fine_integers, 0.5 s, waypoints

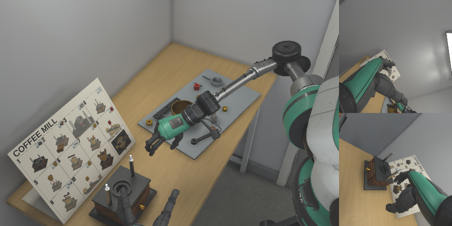R 482 -282 165, 33 -5 -94, 84 47 27, 70, tips 15 4 125, 24 89 126, 7 89 126, -10 40 66, -22 39 60. L 498 56 396, -4 -98 17, -99 7 12, 96, tips 15 12 123, 21 -106 124, 4 -106 125, -13 -107 122, -28 -104 102. Base. Camera 448 534 1096, 1 -73 -69, -100 -1 0
48227,-28160,16456,14589,24089,1840,6980,1527,425,12471,2369,8906,12567,662,8903,12553,-968,4030,6592,-2158,3939,5991,49836,5644,39604,10981,-10215,11575,9600,1506,1197,12309,2111,-10563,12425,398,-10617,12531,-1255,-10692,12153,-2811,-10437,10222,0,0,0

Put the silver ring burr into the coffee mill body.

42203,-45997,20459,20982,18639,1341,6977,1540,399,12471,2367,8891,12567,637,8970,12562,-1019,4029,6592,-2138,3895,5967,49843,5641,39608,10987,-10211,11576,9600,1503,1196,12310,2112,-10563,12425,399,-10616,12531,-1257,-10692,12153,-2813,-10437,10222,-4,3,3
